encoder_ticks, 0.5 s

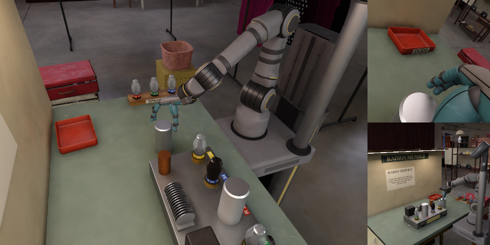R joints -24 -14 -7 131 -47 45 107, 431 27 120, 26 18 -95, 57 -82 0, 76, tips 12 -5 104, 18 85 105, 3 84 105. Torso joints 470. Base. Camera 605 622 618, -30 -72 -62, -94 35 4
1775,1888,1968,3533,1509,2560,3268,76,12,-5,104,18,85,105,3,84,105,470,0,0,2048

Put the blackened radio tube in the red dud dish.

1652,1797,1991,3462,1612,2659,3113,73,12,-4,104,18,83,105,3,83,105,470,0,0,2048
